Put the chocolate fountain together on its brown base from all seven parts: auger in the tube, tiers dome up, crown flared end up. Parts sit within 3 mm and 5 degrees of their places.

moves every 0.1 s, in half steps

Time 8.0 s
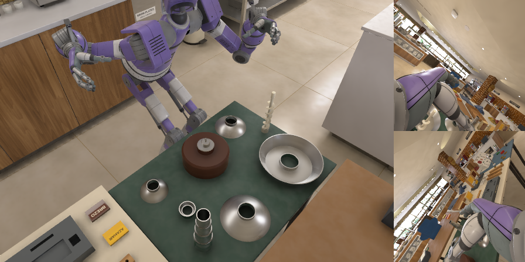C547 R414643453594515470468514406096t515488623i521606624m504606625r487607622e368685545 L555646511445511417422529556096t515512623i521394624m504394625r487393622e556717594

hold
B500499500
B500495500
B500489500
B501483500
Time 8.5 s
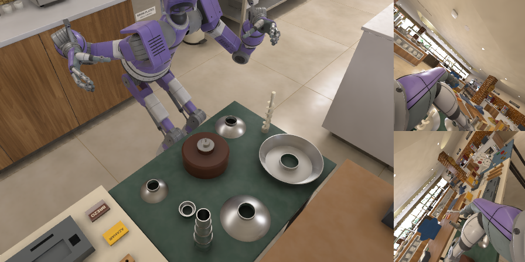C547 R413643452594515470468514406096t515488623i521606624m504606625r487607622e367685544 L554646510445511417422529556096t515512623i521394624m504394625r487393622e555717593

B501478500
B501474500
B501470500
B501467500
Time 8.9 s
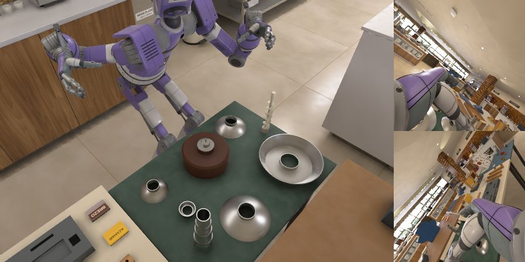C547 R407643444594515470468514406096t515488623i521606624m504606625r487607622e361685536 L548646501445511417422529556096t515512623i521394624m504394625r487393622e548717585

B501465500
B502463500
B502462500
B502461501
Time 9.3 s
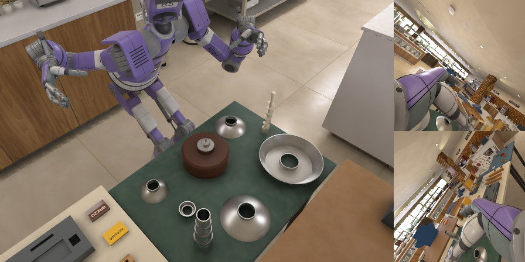C547 R397643432594515470468514406096t515488623i521606624m504606625r487607622e352685524 L538646489445511417422529556096t515512623i521394624m504394625r487393622e539717573

B501462501
B501464500
B501467500
B501470500
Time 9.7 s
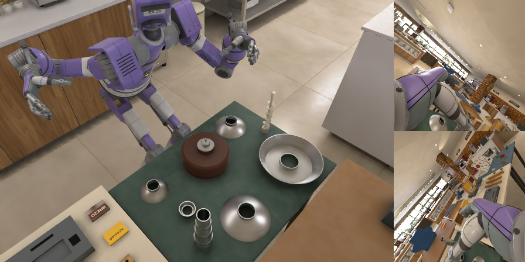C547 R388643420594515471468514406096t515488623i521606624m504606625r487607622e342685512 L529646478445511417422529556096t515512623i521394624m504394625r487393622e530717561

B501473500
B501477500
B501482500
B501488500
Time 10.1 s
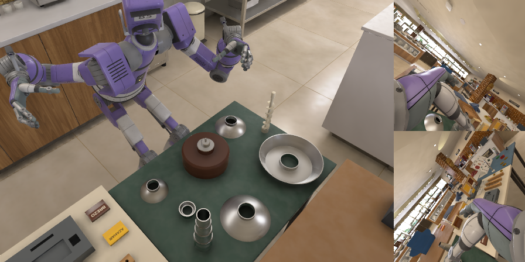C547 R382643412594515471468514406096t515488623i521606624m504606625r487607622e336685504 L523646470445511417422529556096t515512623i521394624m504394625r487393622e524717553

B500494500
hold
hold
hold
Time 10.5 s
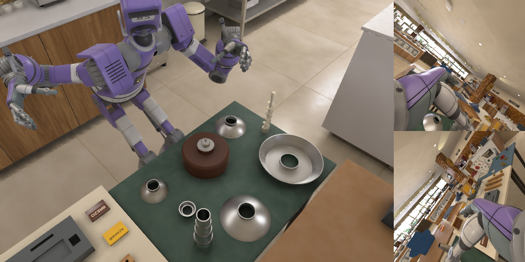C547 R381643411594515471469514406096t515488623i521606624m504606625r487607622e335685503 L522646469445511417422529556096t515512623i521394624m504394625r487393622e523717552

hold
hold
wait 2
E509498
E532493
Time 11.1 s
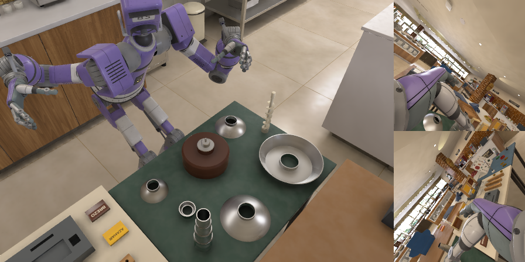C547 R381643411594515471468514406096t515488623i521606624m504606625r487607622e335685503 L522646469445511417422529556096t515512623i521394624m504394625r487393622e523717552

E561487
E581482
E580482
E557487
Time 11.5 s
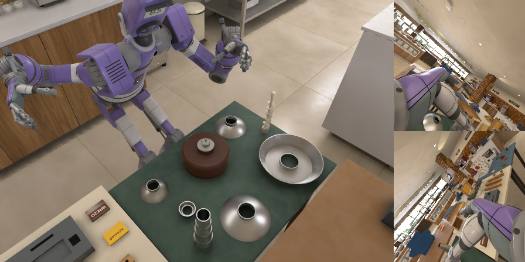C547 R381643411594515471468514406096t515488623i521606624m504606625r487607622e335685503 L522646469445511417422529556096t515512623i521394624m504394625r487393622e523717552

hold
hold
hold
hold
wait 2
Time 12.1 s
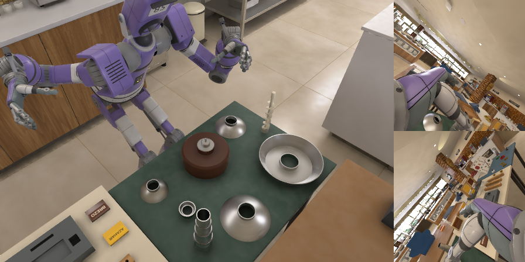C547 R381643411594515471468514406096t515488623i521606624m504606625r487607622e335685503 L522646469445511417422529556096t515512623i521394624m504394625r487393622e523717552

hold
Li499500500m500505500r500501500
Li497500500m500529496r500518501
Li496500500m501553477r501547490
Li495500500m502551460r502561461
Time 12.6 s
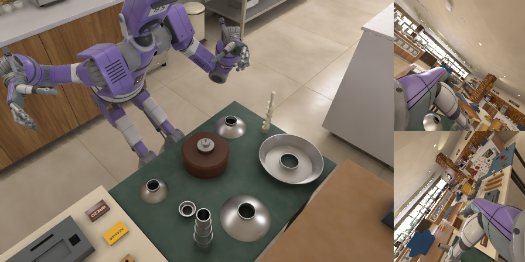C547 R381643411594515471468514406096t515488623i521606624m504606625r487607622e335685503 L522646469445511417422529556080t515512623i518395624m505439611r488431617e523717552

Lm502529457r502542450
Lm501509473r502516459
Lm500501490
Lm500500497
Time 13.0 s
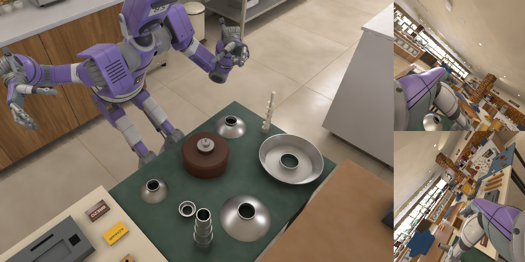C547 R381643411594515471468514406096t515488623i521606624m504606625r487607622e335685503 L522646469445511417422529556072t515512623i515395624m506456576r490460567e523717552

Lr500500498
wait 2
R504502498499498502500
R511504493498494503500
R517506488498492503500
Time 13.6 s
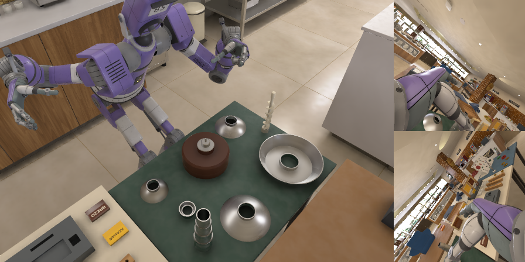C547 R382643410595516472470513406096t515488623i521606624m504606625r487607622e335685502 L522646469445511417422529556072t515512623i515395624m506456575r490460566e523717552

R523508483496490505500
R532510482494486508500
R540512478491482508500e492514451
R548514474490478510500e492516438
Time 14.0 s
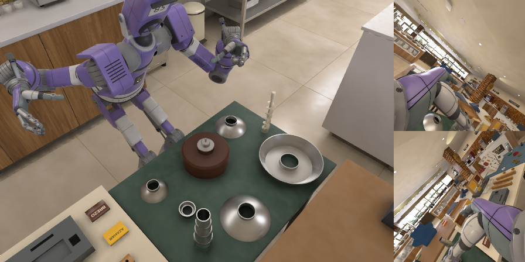C547 R388645407596519481479508403096t515488623i521606624m504606625r487607622e333686494 L522646469445511417422529556072t515512623i515395624m506456575r490460566e523717552

R556516473489476511500e495516428
R565516475486474515500e496508426
R575516475484472518500e497506422
R584516476480468520500e501502414
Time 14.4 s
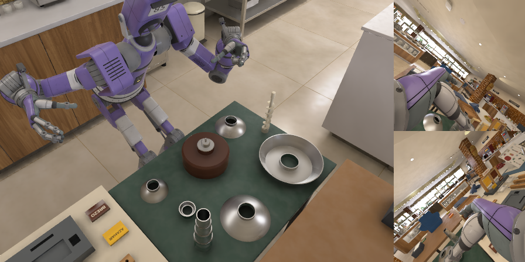C547 R401649402596528497497497400096t515488623i521606624m504606625r487607622e332688479 L522646469445511417422529556072t515512623i515395624m506456575r490460566e523717552

R590514481477466520500e507498406
R599514486474464523500e512492400
R606516491470462525500e520488396
R609516490469462527500e526486391
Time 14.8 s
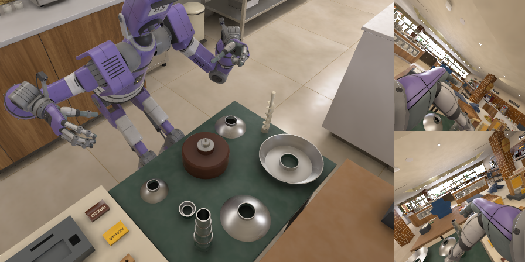C547 R421653400588544514525481405096t515488623i521606624m504606625r487607622e335687458 L522645469445511417422529556072t515512623i515395624m506456575r490460566e523717552

R591518477472468524500e540492392
R558516454481480518500e544504407
R523514432491494511500e544512430
R499516423501504508500e543518445
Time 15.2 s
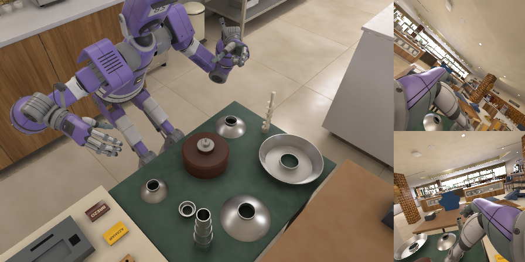C547 R434657391579558521543473414096t515488623i521606624m504606625r487607622e343687439 L522646469445511417422529556072t515512623i515395624m506456575r490460566e523717552

R494516422504506508500e544516450
R497520422505506509500e544510450
R501520427506506512500e541502453
R507522435503504515500e544500453
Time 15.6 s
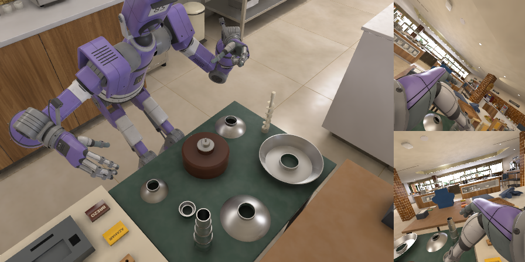C547 R433661376575562520541479411096t515488623i521606624m504606625r487607622e352689429 L522646469445511417422529556072t515512623i515395624m506456575r490460566e523717552

R520526445501502516500e546502457
R537530458495500516500e547508463
R552532469491496515500e547508466
R560528478488494516500e549506467
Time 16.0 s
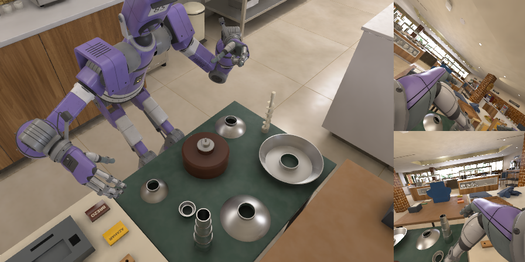C547 R440667366568571519544482412096t515488623i521606624m504606625r487607622e362689420 L522646469445511417422529556072t515512623i515395624m506456575r490460566e523717552

R563524481485494516500e547502468
R565518482484496518500e551496466
R562512485483496519500e546492470
R558506487480496520500e546486470
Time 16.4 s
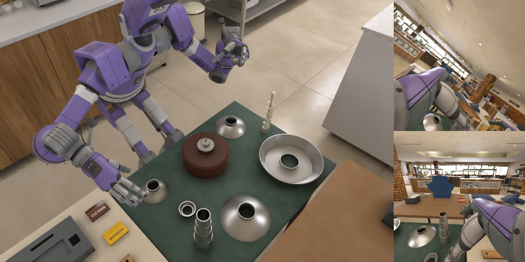C547 R452671362557581514550479416096t515488623i521606624m504606625r487607622e372688414 L522646469445511417422529556072t515512623i515395624m506456575r490460566e523717552

R555502487480496520500e544482473
R554496486482498517500e542480475
R552490485491504511500e538474477
R549488485502512504500e532472479
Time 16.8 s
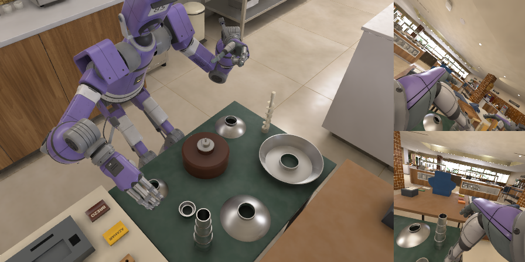C547 R463671359547588505554476419096t515488623i521606624m504606625r487607622e380684408 L522646469445511417422529556072t515512623i515395624m506456575r490460566e523717552

R545486484511520496500e526470482
R542486485519524489500e521470486
R538486484521526486500e517468488
R529488482520528488500e513470490
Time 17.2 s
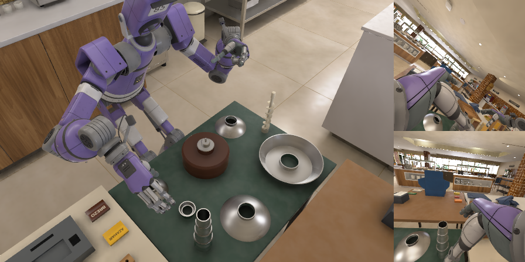C547 R472668356552585507540483410096t515488623i521606624m504606625r487607622e385677405 L522646469445511417422529556072t515512623i515395624m506456575r490460566e523717552

R525486481520528488500e513468490
R520486480517526488500e508472493
R515488481513524490500e506476495
R510488480510522490500e506478495
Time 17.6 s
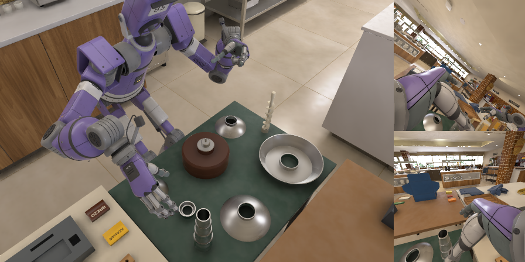C547 R476665352560580507521493402096t515488623i521606624m504606625r487607622e388671403 L522646469445511417422529556072t515512623i515395624m506456575r490460566e523717552

R508488483510518490500e502480497
R505490484509516492500e501484498
R503492487508514493500e501484498
R501494488504512495500e501488498
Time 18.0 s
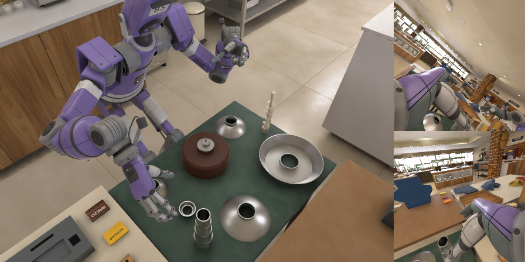C547 R478663348565576504509498400096t515488623i521606624m504606625r487607622e388668403 L522646469445511417422529556072t515512623i515395624m506456575r490460566e523717552

R502496491504510495500e501490498
R502496494502508497500
R501498496
hold
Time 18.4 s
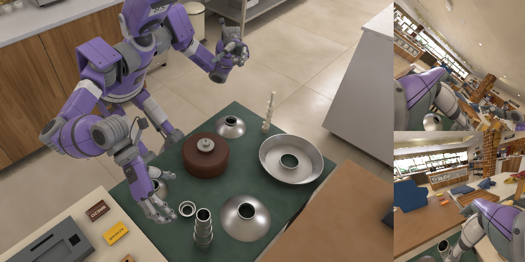C547 R478662347567574502503500400096t515488623i521606624m504606625r487607622e389666403 L522646469445511417422529556072t515512623i515395624m506456575r490460566e523717552

R500500500
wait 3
L501502496502500501500
L505504484506500502500
L510510465512502507500
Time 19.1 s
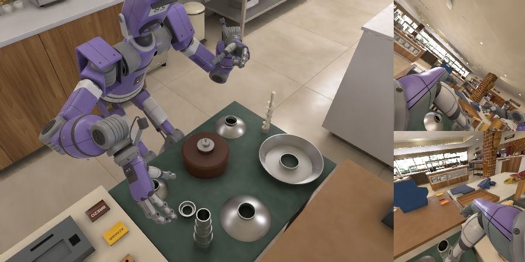C547 R478662347567574502503500400096t515488623i521606624m504606625r487607622e389666403 L523646466445513418422526557072t515512623i515395624m506456575r490460566e524717551

L515516448520502510500
L519522433529500512500
L523530422537496511500e541446461
L529538414543492510500e543434457
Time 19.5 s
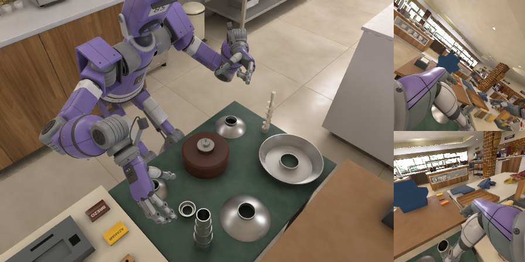C547 R478662347567574502503500400096t515488623i521606624m504606625r487607622e389666403 L527652452443526422420506560072t515512623i515395624m506456575r490460566e530709544

L539546411548484510500e543424455
L548550418552476508500e540416455
L561552428556466503500e537404458
L577548446557456498500e534398463
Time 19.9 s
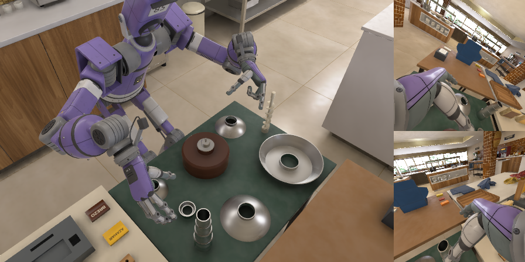C547 R478662347567574502503500400096t515488623i521606624m504606625r487607622e389666403 L538663436455552427411483542072t515512623i515395624m506456575r490460566e538692535

L593538468552448492500e527396468
L604526490547442488500e519400472
L611508510541438483500e513402480
L609492529532438482500e508410486
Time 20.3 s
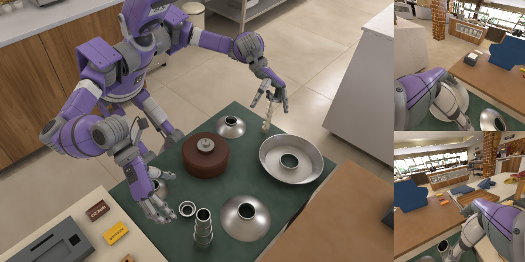C547 R478662347567574502503500400096t515488623i521606624m504606625r487607622e389666403 L560668435489576436401484498072t515512623i515395624m506456575r490460566e542672530

L605480541526440480500e503422492
L589472546519450482500e501432493
L571470542514458485500e498448496
L547476534509470489500e498464499
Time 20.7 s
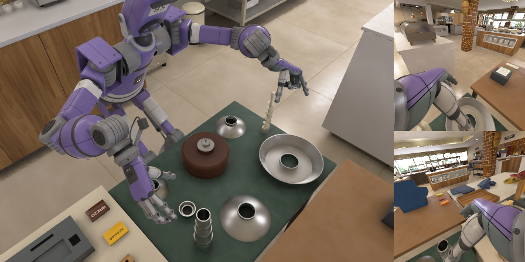C547 R478662347567574502503500400096t515488623i521606624m504606625r487607622e389666403 L578663445518583447407497464072t515512623i515395624m506456575r490460566e543658529

L525484520503482492500e499478502
L511494509
L504498501501498498500
hold
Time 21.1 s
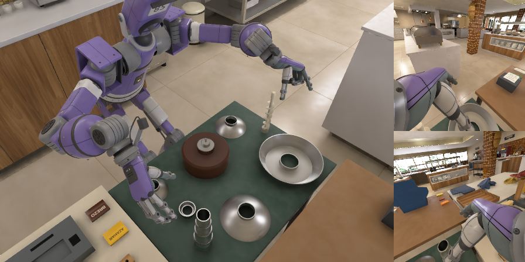C547 R478662347567574502503500400096t515488623i521606624m504606625r487607622e389666403 L581662446523583449409500459072t515512623i515395624m506456575r490460566e543655529

L498500499
hold
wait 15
R500506500t500504501i500496501m500496500r500496500 L501510498t500496501i500504501
R501514498t500510501i500490501m500490500r500490500 L500524497i500508502m500500499e503504510
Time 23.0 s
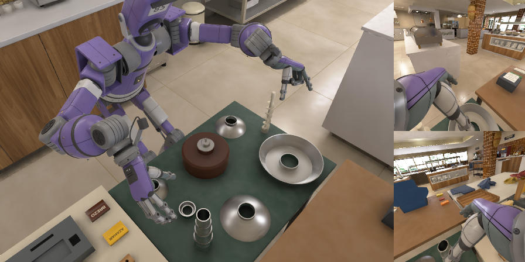C547 R478662347567574502503500400096t515489623i521604625m504605625r488605622e389666403 L581662446523583449409500460070t515511623i515396624m506456575r490460566e542655528

R504534498500498500500t500508501i500493501m500488500r500488500 L502556494t500487503i500515504m500500497r500499498e505514514
R507554498500496500500t500506500i500495500m500495500r500495500 L502580491t500499500i500500501m500501500r500499500
R506572495500492500500r500496500 L502602491r500500501
R508584493500490500500t500512501i500493501m500497500r500498500 L502608491
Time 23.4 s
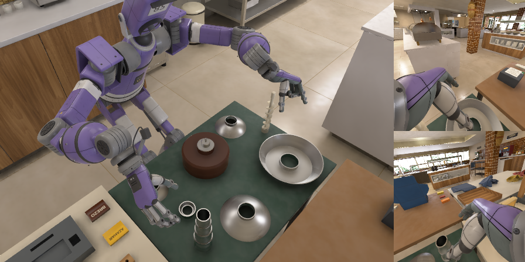C547 R479672346567574504506500400082t515499624i521595626m504596625r488595622e386669404 L581678445523583449409500459061t515506624i515402626m506457574r490459566e543661531

R509586492500488500500t500502500i500499500m500498500 L502610494
R512588494500488500500t500508500i500496500m500497500 L501610496
R516586495500488500500t500496499i500501499m500499500 L502612494m500499500
R520586497500488500500 L503614492
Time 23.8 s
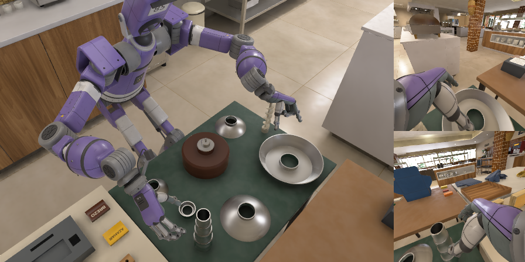C547 R482690345566574510515500401072t515505625i521591626m504593625r488594622e385675405 L581700443523583449409500460064t515508624i515401626m506457574r490460566e543672532

R526574500500490500500 L505608486
R529562502500494500500 L507598481
R529546505500496500500e518514499 L508580476e488526476
R524532506 L510560475e490510474
